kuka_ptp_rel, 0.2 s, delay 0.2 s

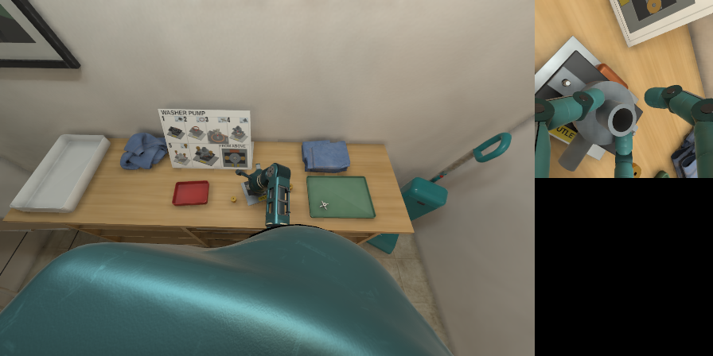R joints -22 12 86 36 -90 41, 484 248 110, 52 32 -79, 79 -53 30, 46, tips 0 -31 152, 27 16 152, -27 16 152. Torso joints 827. Base. Camera 90 27 885, 46 21 -87, 41 -91 0

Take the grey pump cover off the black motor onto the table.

PTP_REL {A1 -0.04, A2 -0.06, A3 1.85, A4 -0.01, A5 -1.41, A6 1.06}
GRIP(15.2)
SET_thumb({thumb_x 0.0, thumb_y -2.5, thumb_z -1.6})
SET_index({index_x -0.2, index_y 0.2, index_z -2.8})
SET_middle({middle_x 0.3, middle_y 0.2, middle_z -3.0})
